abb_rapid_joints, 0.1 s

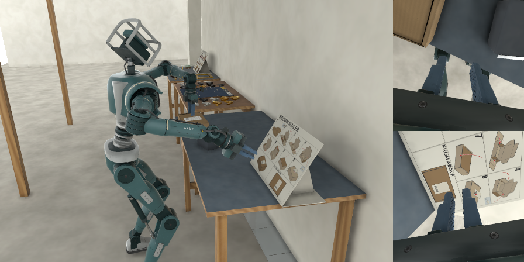R joints 83 109 -100 111 48 -19 -46, 429 -577 999, 84 -18 -51, 49 -12 86, 13. L joints 101 37 -98 117 -83 85 83, 382 111 999, 0 1 -100, 7 -100 -1, 36. Torso joints 409. Base. Camera -193 -1682 1567, 30 89 -34, 94 -33 -2
T_ROB_R: MoveAbsJ [83.4,109.5,-100.3,110.6,48.3,-18.8,-46.1], vmax, fine, tool0;
T_ROB_R: g_MoveTo 13.3;
T_ROB_L: MoveAbsJ [101.2,36.9,-98.0,117.0,-82.8,85.4,83.2], vmax, fine, tool0;
T_ROB_L: g_MoveTo 36.1;
Set_torso [409.0];
Set_base [0.0,0.0,0.0];

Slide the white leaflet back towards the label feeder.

T_ROB_R: MoveAbsJ [83.5,109.5,-100.4,110.7,48.3,-18.8,-46.0], vmax, fine, tool0;
Set_base [2.5,-26.0,0.7];
